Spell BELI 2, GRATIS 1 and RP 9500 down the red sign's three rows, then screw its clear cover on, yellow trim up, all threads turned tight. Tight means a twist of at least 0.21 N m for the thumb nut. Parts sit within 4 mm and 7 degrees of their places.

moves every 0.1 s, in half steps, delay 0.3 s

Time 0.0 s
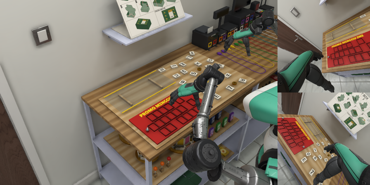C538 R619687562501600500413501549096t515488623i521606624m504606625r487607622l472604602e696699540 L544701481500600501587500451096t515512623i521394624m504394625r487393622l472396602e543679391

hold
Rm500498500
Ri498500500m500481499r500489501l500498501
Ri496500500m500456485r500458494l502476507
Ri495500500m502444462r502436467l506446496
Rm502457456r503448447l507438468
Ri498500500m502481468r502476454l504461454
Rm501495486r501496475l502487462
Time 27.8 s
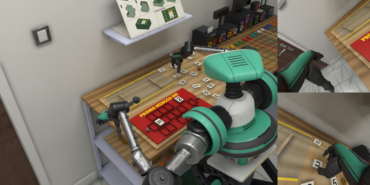C538 R549747624500600499462501593026t515518624i515575625m506544575r490540566l478539560e642708585 L459729476500600500564500423096t515512623i521394624m504394625r487393622l472396602e507704383

R501520568503510501500
R500526548502506499500
R499524527
R498518510
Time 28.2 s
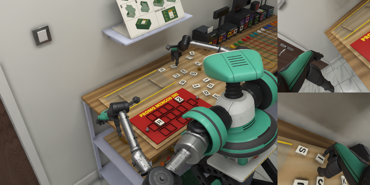C538 R549749643500600499471500596026t515518624i515575625m506544575r490540566l478539560e635708585 L459729476500600500564500423096t515512623i521394624m504394625r487393622l472396602e507704383

R498510501
R500504500501502502500
hold
R500500500
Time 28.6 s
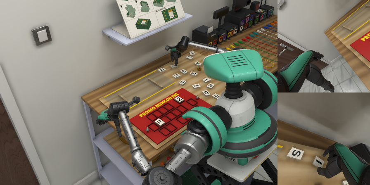C538 R549753647500600500472500596026t515518624i515575625m506544575r490540566l478539560e633710585 L459729476500600500564500423096t515512623i521394624m504394625r487393622l472396602e507704383

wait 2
R499508498500498500500
R498516496
R499522498
R500522500t500503500i500498500
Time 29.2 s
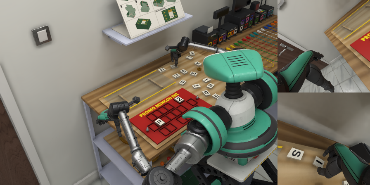C538 R549754647500600500472500596026t515518624i515575625m506544575r490540566l478539560e633710585 L459729476500600500564500423096t515512623i521394624m504394625r487393622l472396602e507704383

R500518500t500506500i500492500
R502512499i500496500
Rt500505500i500496500
Rt500504500i500496500
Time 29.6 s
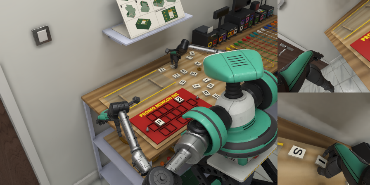C538 R548759647500600500472500596022t515521624i515573625m506544575r490540566l478539560e633712585 L459729476500600500564500423096t515512623i521394624m504394625r487393622l472396602e507704383

Rt500501500i500498500
Rt500506498i500493498m500500498r500500498l501500499
R500498500t501512497i502488497m500500497r500500497l501500497
R499490498t501514496i502487496m500500497
R499480498t501514497i502487497m500500497r500500497l501500497
R498466492500502500500m500500497r500500497l501501497
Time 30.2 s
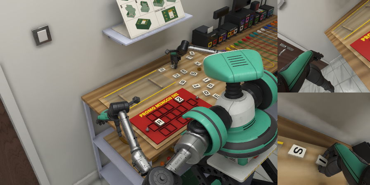C538 R549760647500600500472500596015t515525624i515568625m506544573r490540565l479539559e633713585 L459729476500600500564500423096t515512623i521394624m504394625r487393622l472396602e507704383

R496454482500506500500m500500497
R493448457499514498500m500500497r500500497l500500498e500474500
R489454430499522498500m500500497r500500497l500500498e496474500
R484472404500530500500e491484500
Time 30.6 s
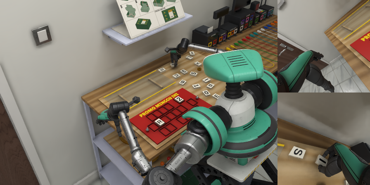C538 R548753645500600500474500597015t515526624i516568625m506544569r490540561l479540555e633710585 L459729476500600500564500423096t515512623i521394624m504394625r487393622l472396602e507704383

R480488386500536500500m500500497r500501497l500501498
R480498377499538498500
R479498375499538498500
R479500375497540499500m500501498r500501499l500501499e443494491
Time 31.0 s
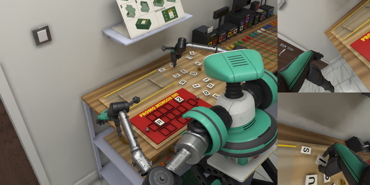C538 R546747629499600500491499600015t515526624i516568625m506544566r490540559l479540553e633707585 L459729475500600500564500423096t515512623i521394624m504394625r487393622l472396602e507704383

R477500376497540499500e434470487
R477500376499540498500e429450480
R479500375499540498500r499501499e427438472
R479500375497540499500e426436464
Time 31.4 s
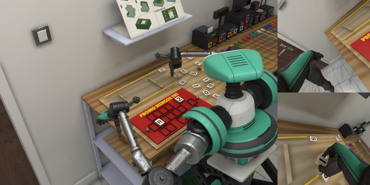C538 R541746600499600500523500597015t515526624i516568625m506545563r490541557l478541551e621705583 L459729476500600500564500423096t515512623i521394624m504394625r487393622l472396602e507704383

R480498377497540499500e422440455
R480500377497540499500e420448447
R480500377497538499500e424454441
R481502388497534499500e434456438
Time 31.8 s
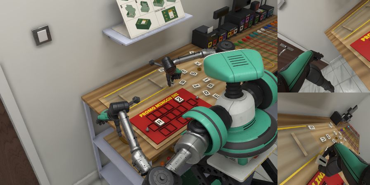C538 R536746574499600501550500587015t515526624i516568625m506545563r490542556l478542551e605692576 L459729475500600500564500423096t515512623i521394624m504394625r487393622l472396602e507704383

R485506401497530499500e443458439
R489512424497526499500e455470446 Le502494499
R491518442498520501500e467490462 Le497504504
R493520466498512501500e480510485
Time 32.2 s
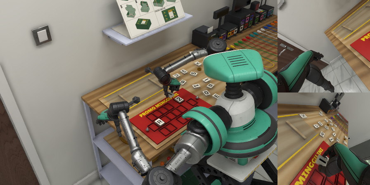C538 R533747550500600501570500571015t515526624i516568625m506545563r490542556l478542551e591682564 L459729475500600500564500423096t515512623i521394624m504394625r487393622l472396602e507704383

R497514484e488518497
R500508496e494512501
Re499508503
R500500500500500500500
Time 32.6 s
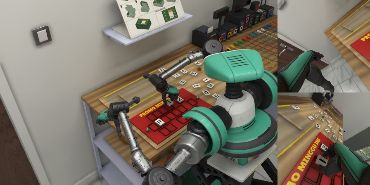C538 R531750542500600500577500564015t515526624i516568625m506545563r490542556l478542551e586682559 L459729476500600500564500423096t515512623i521394624m504394625r487393622l472396602e507704383

hold
hold
hold
hold
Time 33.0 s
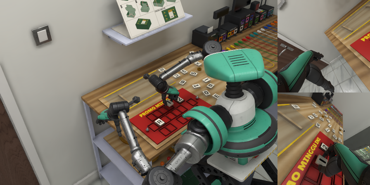C538 R531751542500600500577500564015t515526624i516568625m506545563r490542556l478542551e585684559 L459729475500600500564500423096t515512623i521394624m504394625r487393622l472396602e507704383

hold
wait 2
R501506502
R499512503502500499500e498518505
R499518503t502513497r500501499e495518503
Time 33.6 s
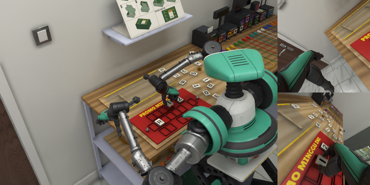C538 R531751542500600500577500564015t515526624i516568625m506545563r490542556l478542551e585684559 L459729476500600500564500423096t515512623i521394624m504394625r487393622l472396602e507704383

R498520501t502510498i501490498r500501500e495508498
R500514500t500503499i500497499e496502497
R502506499t499500500i500501500r500499500e500500500
R502502499t499499500i500501500e500500500
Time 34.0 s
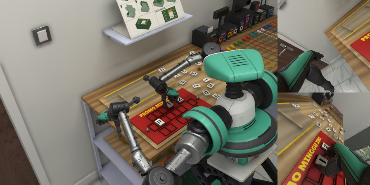C538 R531754542501600501577499564015t516526624i516568625m506545563r490543556l478542551e585686559 L459729476500600500564500423096t515512623i521394624m504394625r487393622l472396602e507704383

Re497502499
R500496500t500499500i500501500
R500494500t500496500i500503500
Ri500504500
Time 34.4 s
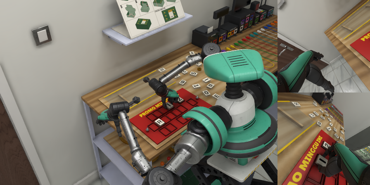C538 R531756542501600501577499564017t515525624i516570625m506545563r490542556l478542551e584687559 L459729475500600500564500423096t515512623i521394624m504394625r487393622l472396602e507704383

R500496500t500496500i500502500m500500502r500500501l500499501
Rm500499506r500499504
Rm500500506l501498505
Rm500500506r500499507l501499504
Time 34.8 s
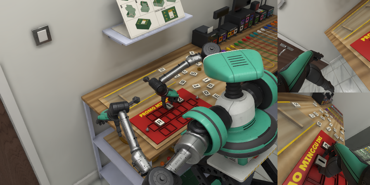C538 R531755542500600501577499564023t515521624i515573625m506545563r490542556l478542551e585686559 L459729475500600500564500423096t515512623i521394624m504394625r487393622l472396602e507704383

Rm500500505l501498504
Rm500499505r500500504l501499503
R502492499r500500502
R503482501i499500500r500500502l500500502
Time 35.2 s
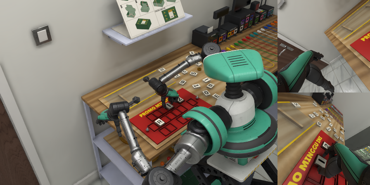C538 R531755542500600501577499564024t515520624i516573625m506544570r490540562l479540555e585686559 L459729476500600500564500423096t515512623i521394624m504394625r487393622l472396602e507704383

R512470507e514468502
R525464517500498500500t500497500i500503500e528448503
R548468533500496500500t500493500i500507500l500501501e551430509
R570478547500496500500i500507500e567428515
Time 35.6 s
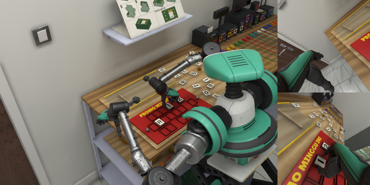C538 R532753542500600501577499564023t515520624i515573625m506543574r490540565l479538558e586683559 L459729476500600500564500423096t515512623i521394624m504394625r487393622l472396602e507704383

R589488558500496500500e588444532
R598492567500496500500e598448529
R603498569499496498500e602460530
R603500569499494498500e607478532
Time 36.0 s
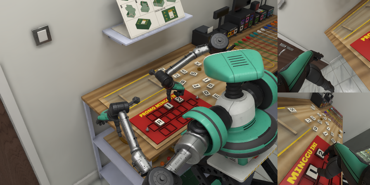C538 R543747550500600501575499566032t515514624i515580625m506543574r490540566l478539559e600669563 L459729475500600500564500423096t515512623i521394624m504394625r487393622l472396602e507704383

R603500569499494498500
R604502571499496498500
R604498571500496500500
R601500570502494499500e629536521
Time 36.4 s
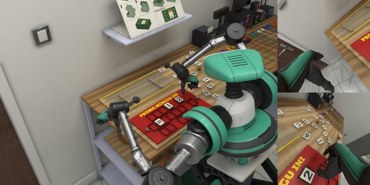C538 R565747565500600500572500569034t515513624i515581625m506543574r490540566l478539559e624664570 L459729475500600500564500423096t515512623i521394624m504394625r487393622l472396602e507704383

R593506562501494497500e618558520
R580514553501496497500e602570514
R562522542e577566508
R544528532
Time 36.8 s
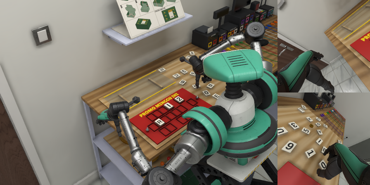C538 R587747580499600499569501572034t515513624i515581625m506543574r490540566l478539559e651672575 L459729476500600500564500423096t515512623i521394624m504394625r487393622l472396602e507704383

R525524519
R511518508502500499500
R504510503
hold
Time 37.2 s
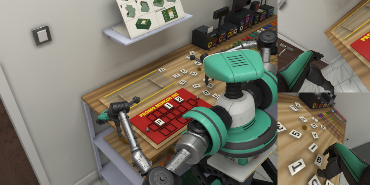C538 R598751587500600499568501573034t515513624i515581625m506543574r490540566l478539559e662682576 L459729476500600500564500423096t515512623i521394624m504394625r487393622l472396602e507705383

hold
R500500500
hold
hold
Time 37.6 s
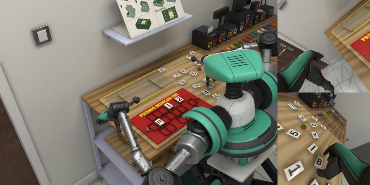C538 R599753588500600500568500573034t515513624i515581625m506543574r490540566l478539559e664683576 L459729476500600500564500423096t515512623i521394624m504394625r487393622l472396602e507705383

R500506500500498500500
R499516503
R499522503500498500500
R500522500t500504500i500497500
R500516500t500506500i500495500
R500510500t500506500i500495500
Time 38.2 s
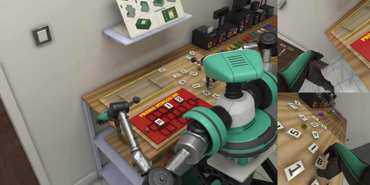C538 R599756588500600500568500574034t515513624i515581625m506543574r490540566l478539559e663684576 L459729476500600500564500423096t515512623i521394624m504394625r487393622l472396602e507705383

Rt500504500i500495500
Rt500504500i500495500
hold
Rt500509499i501491499m500500497r500500497l501500498
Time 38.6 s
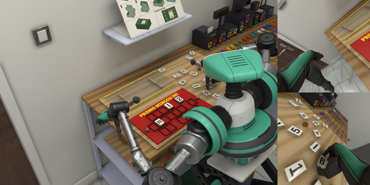C538 R599759588500600500567500574026t515518624i515576625m506543574r490540566l478539559e662685577 L459729476500600500564500423096t515512623i521394624m504394625r487393622l472396602e507705383

R500498500t501513497i502486497
R500492500m500500497r500500497l501500497
R499480498t501515497i502484497m500500497r500500497
R495464494500496500500i501485497m500500497r500500497l501500498
R483452488500492500500t501516497m500500497r500500497l500500498
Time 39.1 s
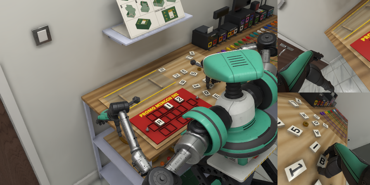C538 R599758588500600500567500574024t515520624i515574625m506543571r490540563l479539557e663685577 L459729476500600500564500423096t515512623i521394624m504394625r487393622l472396602e507705383

R460450472500484500500m500500497r500500497l500500498
R437456454500472500500
R416474438500462500500m500500497r500501497l500501498
R402490427500456500500
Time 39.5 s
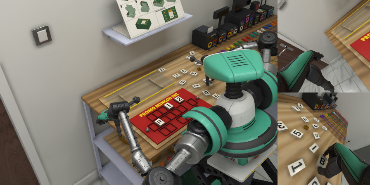C538 R595749585500600500562500578024t515520624i514573625m506543568r490540560l479540555e661681576 L460729476500600500564500423096t515512623i521394624m504394625r487393622l472396602e507705383

R396498423500454500500e395462496
R394498424498452501500m500501498r500501499l500501498e396468489
R394498424498452501500e400476485
R396500423498452501500e402486479
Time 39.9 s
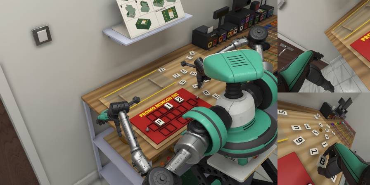C538 R575746571501600501536499593024t515520624i514573625m507543565r490541557l479541553e641673577 L459729476500600500564500423096t515512623i521394624m504394625r487393622l472396602e507705383

R396500423499452503500m500501499r499501499e407492475
R394500424499452503500e411496471
R394498424499452503500e417500468
R394500424499452503500e420508467
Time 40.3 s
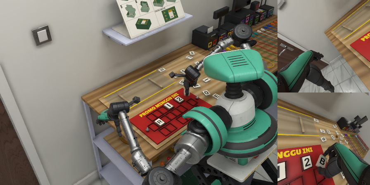C538 R553746554501600500501500600024t515520624i514573625m506545563r490542557l478541551e620669572 L459729476500600500564500423096t515512623i521394624m504394625r487393622l472396602e507704383

R392498425501452502500e426508464
R395498427501454502500e429512461
R405500434499458503500e442514465
R417504441499462503500e450516468
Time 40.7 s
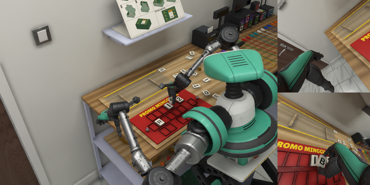C538 R530746538501600500467500594024t515520624i514573625m506545563r490542556l478541551e602670564 L459729476500600500564500423096t515512623i521394624m504394625r487393622l472396602e507704383

R434506454499470503500
R449510466501478502500
R467512482501486502500
R482510491499492503500e490520502
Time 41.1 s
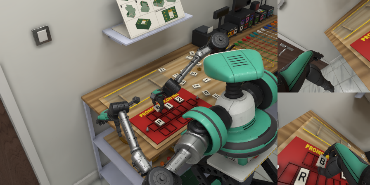C538 R512747525501600500442501582024t515520624i514573625m506545563r490542556l478541551e590673557 L459729476500600500564500423096t515512623i521394624m504394625r487393622l472396602e507704383

R492506497499496503500e496522511
Re498518510
R501498502e500514509
Re497518508
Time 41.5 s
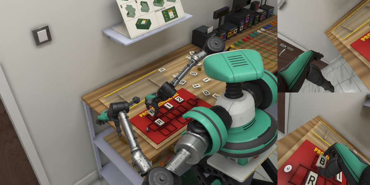C538 R507749521501600500436500577024t515520624i514573625m506545563r490542556l478541551e586677556 L459729475500600500564500423096t515512623i521394624m504394625r487393622l472396602e507704383

hold
R500502500 L500500500
hold
hold
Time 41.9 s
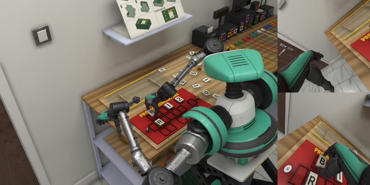C538 R507749522500600500436500577024t515520624i514573625m506545563r490542556l478541551e586680558 L459729475500600500564500423096t515512623i521394624m504394625r487393622l472396602e507704383

R500504500
R499510503500498500500
R499520503
R499524503500498500500
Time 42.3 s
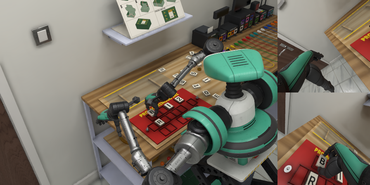C538 R507750522500600500436500577024t515520624i514573625m506545563r490542556l478541551e586680558 L459729475500600500564500423096t515512623i521394624m504394625r487393622l472396602e507704383

R500524500
R500518500t500512498i502489498e496520506
R500512500t500504500i501496500e495520504
R500506500t500499500i500501500
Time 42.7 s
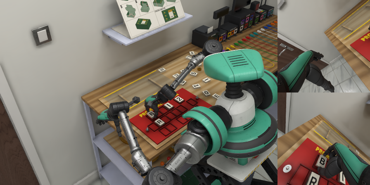C538 R507755522500600500435500576024t515520624i514573625m506545563r490542556l478541551e585683558 L459729476500600500564500423096t515512623i521394624m504394625r487393622l472396602e507704383

R502502499t500499500
R502502499t500501500
R500496500t501500500
R500494500t500496500i500503500
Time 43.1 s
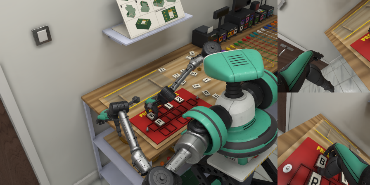C538 R507756522500600500435500576027t515518624i515575625m506545563r490542556l478541551e585685559 L459729475500600500564500423096t515512623i521394624m504394625r487393622l472396602e507704383

Rt500495500i500505500
hold
Rt500498500i500502500m500499505r500500503l500500503
Rm500499506l500499503
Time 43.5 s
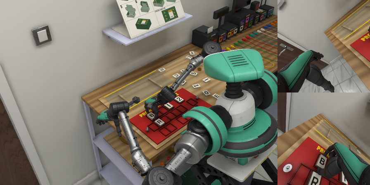C538 R507756522500600500435500576031t515515624i514578625m506545563r490542556l478541551e585685559 L459729476500600500564500423096t515512623i521394624m504394625r487393622l472396602e507704383

Rr500500503
Rr500500502l500500502
R500498500l501500501
R500490500r500499501l501500501
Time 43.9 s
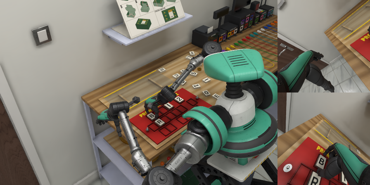C538 R507756522500600500435500576033t515514624i514580625m506544568r490542559l478541554e585685559 L459729476500600500564500423096t515512623i521394624m504394625r487393622l472396602e507704383

R502480504m500499501r500499502
R507470514m500499503r500498503l500500502
R516464530500498500500t500499500i500501500m500500504r500498503
R528468555m500500504r500499503l500500502
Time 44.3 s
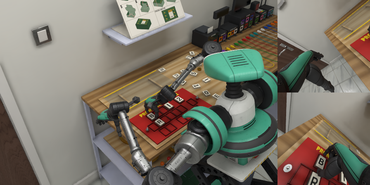C538 R507754522500600500435500576033t515514624i514580625m506544569r490541561l478541555e586684559 L459729475500600500564500423096t515512623i521394624m504394625r487393622l472396602e507704383

R537478580500498500500l500500502e566484546
R546488598r500500502
R553496610500498500500m500500501r500501501
R556498615l501499501e601510555
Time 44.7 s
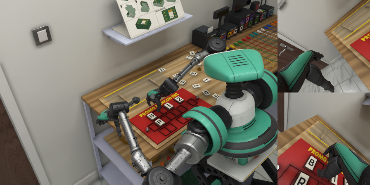C538 R511748531500600500434500575034t515513624i514581625m506544573r490540564l478541557e592682564 L459729475500600500564500423096t515512623i521394624m504394625r487393622l472396602e507704383

R556500615500498500500e599508542
R555498613502496499500r500500501e594510531
R555500613l500499501e596514526
R556500615500498500500e595520520
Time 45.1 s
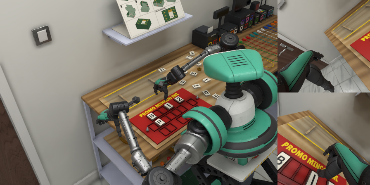C538 R524747557499600500433500574034t515513624i514581625m506543574r490540566l479540559e616682578 L459729476500600500564500423096t515512623i521394624m504394625r487393622l472396602e507704383

R554498616500498500500e587520512
R556502615e578520506
R555500613500498500500
R555498613
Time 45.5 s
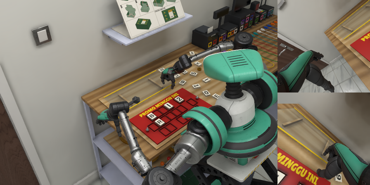C538 R535747582500600500431500573034t515513624i514581625m506543574r490540566l478539560e637686582 L459729476500600500564500423096t515512623i521394624m504394625r487393622l472396602e507704383

R555498613500498500500
R556500615502498499500e542516496
R554500616502498499500e535512495
R553498614501498502500e521510497
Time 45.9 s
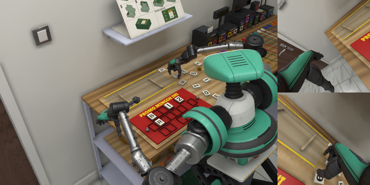C538 R547747607500600499430500572034t515513624i514581625m506543574r490540566l478539560e650691582 L459729476500600500564500423096t515512623i521394624m504394625r487393622l472396602e507704383

R555500613500498500500
R556498615502498499500
R557502612502496499500
R555498613
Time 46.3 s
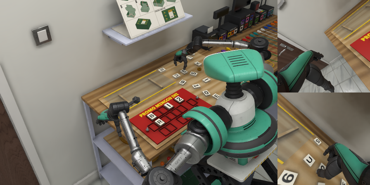C538 R559747632500600499429500571034t515513624i514581625m506543574r490540566l478539560e655694582 L459729476500600500564500423096t515512623i521394624m504394625r487393622l472396602e507704383

R552498612503498501500
R550504602503498501500e459510511
R543510588
R532518569
